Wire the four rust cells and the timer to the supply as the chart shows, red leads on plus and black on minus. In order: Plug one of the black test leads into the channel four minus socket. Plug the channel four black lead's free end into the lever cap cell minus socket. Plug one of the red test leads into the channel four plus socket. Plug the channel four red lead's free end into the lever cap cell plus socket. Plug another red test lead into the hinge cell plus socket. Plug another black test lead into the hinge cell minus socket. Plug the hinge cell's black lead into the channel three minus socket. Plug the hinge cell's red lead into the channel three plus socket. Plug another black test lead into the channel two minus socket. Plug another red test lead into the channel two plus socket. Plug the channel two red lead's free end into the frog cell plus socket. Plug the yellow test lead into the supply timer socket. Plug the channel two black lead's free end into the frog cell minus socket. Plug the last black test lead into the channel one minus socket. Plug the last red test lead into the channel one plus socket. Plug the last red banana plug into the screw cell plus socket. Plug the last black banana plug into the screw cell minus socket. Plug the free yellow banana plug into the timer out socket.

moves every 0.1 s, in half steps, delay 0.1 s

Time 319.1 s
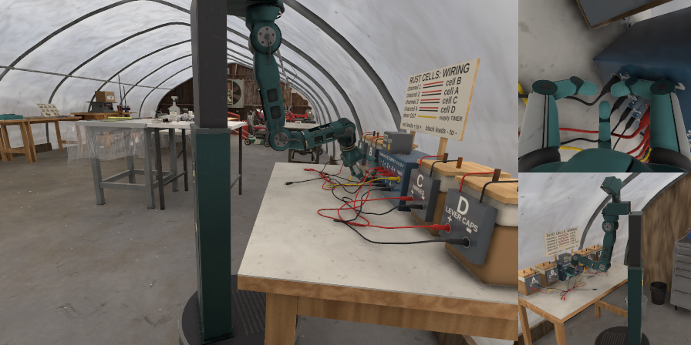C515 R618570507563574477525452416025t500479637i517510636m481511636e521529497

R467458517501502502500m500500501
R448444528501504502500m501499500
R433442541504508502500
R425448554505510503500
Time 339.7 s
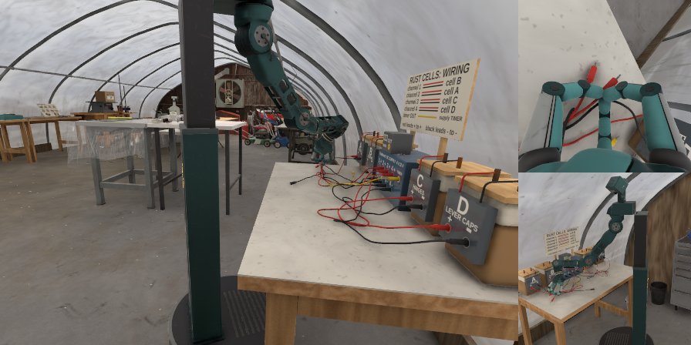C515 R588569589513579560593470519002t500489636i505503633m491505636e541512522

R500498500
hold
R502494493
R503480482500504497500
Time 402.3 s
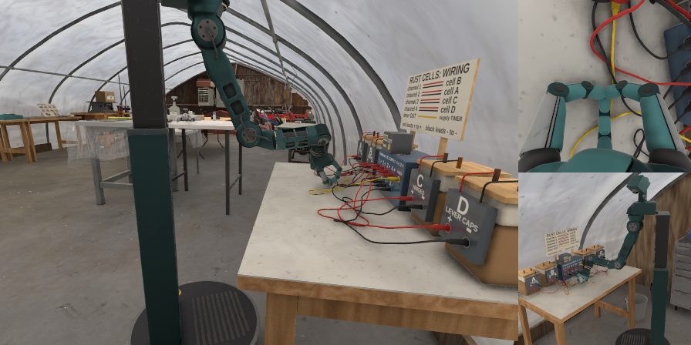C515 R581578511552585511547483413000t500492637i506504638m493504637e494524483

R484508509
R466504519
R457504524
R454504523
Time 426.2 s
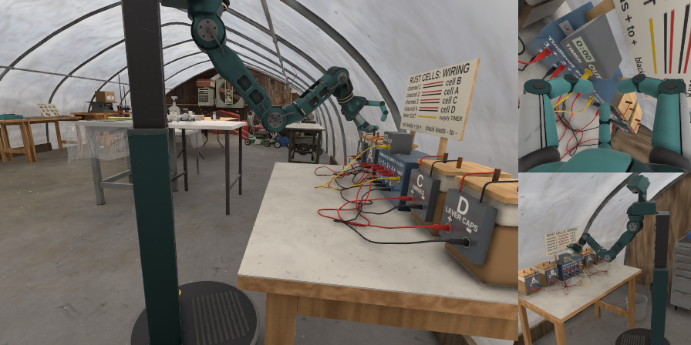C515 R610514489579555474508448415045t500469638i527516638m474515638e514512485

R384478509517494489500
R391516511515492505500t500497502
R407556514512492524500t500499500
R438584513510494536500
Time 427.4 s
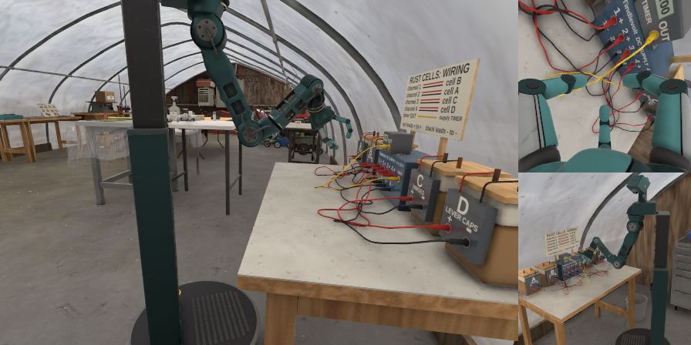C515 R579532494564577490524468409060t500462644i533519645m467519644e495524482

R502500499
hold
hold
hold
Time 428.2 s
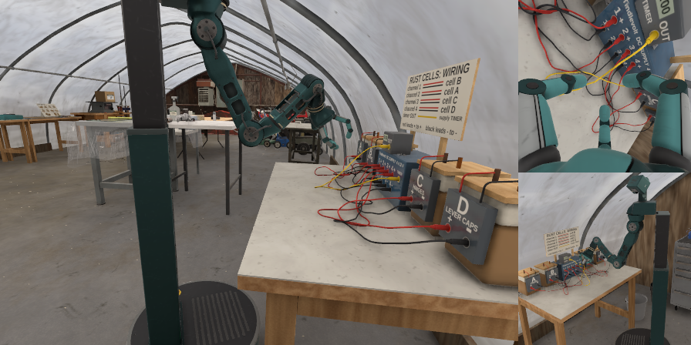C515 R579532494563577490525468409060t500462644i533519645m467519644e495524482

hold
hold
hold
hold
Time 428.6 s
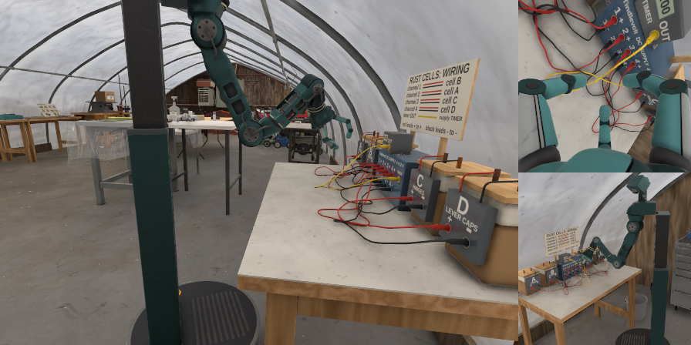C515 R579532494563577490525468409060t500462644i533519645m467519644e495524482

done
